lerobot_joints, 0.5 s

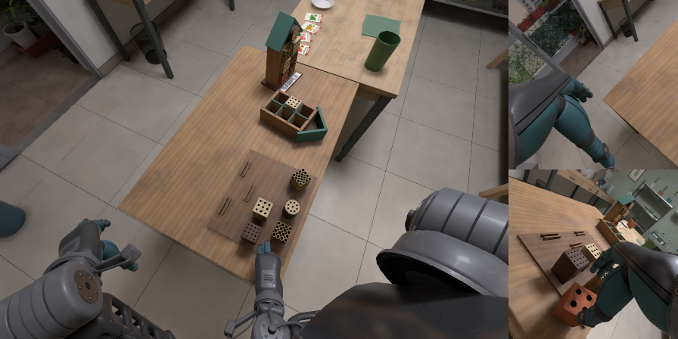R joints -33 4 -59 126 -76 -106 82, 189 -69 122, 8 -17 -98, 67 -72 18, 69, tips 15 5 124, 24 89 125, 7 89 125, -10 40 66. L joints 15 -3 -19 136 -11 -115 12, 438 131 317, 0 0 -100, -100 0 0, 96, tips 15 12 123, 21 -106 124, 4 -106 125, -13 -107 122. Torso joints 412. Base. Camera 202 -42 793, 29 -30 -91, -71 -70 0
{"right_j1.pos": -33.3, "right_j2.pos": 3.9, "right_j3.pos": -59.2, "right_j4.pos": 125.8, "right_j5.pos": -75.9, "right_j6.pos": -105.6, "right_j7.pos": 82.1, "right_grip.pos": 72, "right_thumb_x.pos": 14.8, "right_thumb_y.pos": 4.7, "right_thumb_z.pos": 124.2, "right_index_x.pos": 23.9, "right_index_y.pos": 88.9, "right_index_z.pos": 125.3, "right_middle_x.pos": 6.7, "right_middle_y.pos": 88.9, "right_middle_z.pos": 125.3, "right_ring_x.pos": -10.0, "right_ring_y.pos": 40.0, "right_ring_z.pos": 65.9, "left_j1.pos": 14.9, "left_j2.pos": -3.5, "left_j3.pos": -19.1, "left_j4.pos": 135.8, "left_j5.pos": -11.3, "left_j6.pos": -115.4, "left_j7.pos": 11.8, "left_grip.pos": 100, "left_thumb_x.pos": 15.1, "left_thumb_y.pos": 12.0, "left_thumb_z.pos": 123.1, "left_index_x.pos": 21.1, "left_index_y.pos": -105.7, "left_index_z.pos": 124.2, "left_middle_x.pos": 4.0, "left_middle_y.pos": -106.2, "left_middle_z.pos": 125.3, "left_ring_x.pos": -12.5, "left_ring_y.pos": -106.9, "left_ring_z.pos": 121.5, "t1.pos": 411.9, "forward.pos": 0.0, "left.pos": 0.0, "turn_left.pos": 0.0}

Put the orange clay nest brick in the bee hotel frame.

{"right_j1.pos": -33.5, "right_j2.pos": 4.0, "right_j3.pos": -58.6, "right_j4.pos": 123.8, "right_j5.pos": -75.0, "right_j6.pos": -104.8, "right_j7.pos": 84.2, "right_grip.pos": 72, "right_thumb_x.pos": 15.1, "right_thumb_y.pos": 4.1, "right_thumb_z.pos": 124.2, "right_index_x.pos": 23.9, "right_index_y.pos": 89.7, "right_index_z.pos": 125.2, "right_middle_x.pos": 6.7, "right_middle_y.pos": 89.6, "right_middle_z.pos": 125.1, "right_ring_x.pos": -10.0, "right_ring_y.pos": 40.0, "right_ring_z.pos": 65.7, "left_j1.pos": 14.9, "left_j2.pos": -3.5, "left_j3.pos": -19.1, "left_j4.pos": 135.8, "left_j5.pos": -11.3, "left_j6.pos": -115.4, "left_j7.pos": 11.8, "left_grip.pos": 100, "left_thumb_x.pos": 15.0, "left_thumb_y.pos": 12.0, "left_thumb_z.pos": 123.1, "left_index_x.pos": 21.1, "left_index_y.pos": -105.7, "left_index_z.pos": 124.2, "left_middle_x.pos": 4.0, "left_middle_y.pos": -106.2, "left_middle_z.pos": 125.3, "left_ring_x.pos": -12.6, "left_ring_y.pos": -106.9, "left_ring_z.pos": 121.5, "t1.pos": 411.9, "forward.pos": -0.1, "left.pos": 0.0, "turn_left.pos": 0.0}
